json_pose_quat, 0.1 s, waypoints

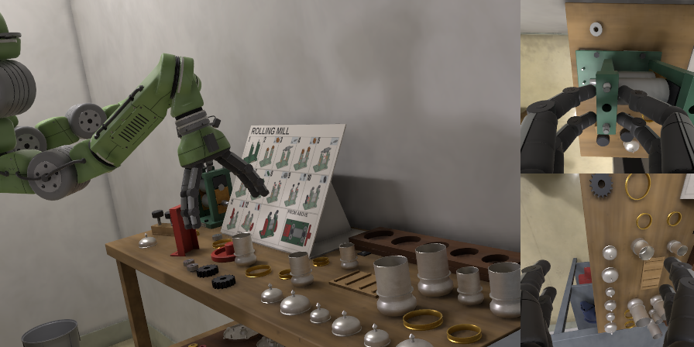R 381 -499 183, 14 -15 -98, 99 1 14, 126, tips 18 -74 147, 18 74 147, -18 74 147, -18 -74 147. L 647 193 155, -1 1 -100, 0 -100 -1, 23, tips 19 19 146, 18 -20 146, -18 -20 146, -18 19 146. Base. Camera -134 -1593 430, 47 87 -16, 85 -50 -17
{"right": {"position": [0.381, -0.499, 0.183], "rotation": [0.104, 0.703, 0.704, -0.002], "gripper": 0.126, "thumb": [0.018, -0.074, 0.147], "index": [0.018, 0.074, 0.147], "middle": [-0.018, 0.074, 0.147], "ring": [-0.018, -0.074, 0.147]}, "left": {"position": [0.647, 0.193, 0.155], "rotation": [0.007, -1.000, 0.000, 0.004], "gripper": 0.023, "thumb": [0.019, 0.019, 0.146], "index": [0.018, -0.020, 0.146], "middle": [-0.018, -0.020, 0.146], "ring": [-0.018, 0.019, 0.146]}, "base": [0.000, 0.000, 0.000]}

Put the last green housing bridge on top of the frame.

{"right": {"position": [0.380, -0.499, 0.184], "rotation": [0.104, 0.702, 0.704, -0.003]}, "left": {"position": [0.647, 0.193, 0.169], "rotation": [0.007, -1.000, 0.000, -0.003], "gripper": 0.029, "thumb": [0.019, 0.022, 0.146], "index": [0.018, -0.023, 0.146], "middle": [-0.018, -0.023, 0.146], "ring": [-0.018, 0.022, 0.146]}}
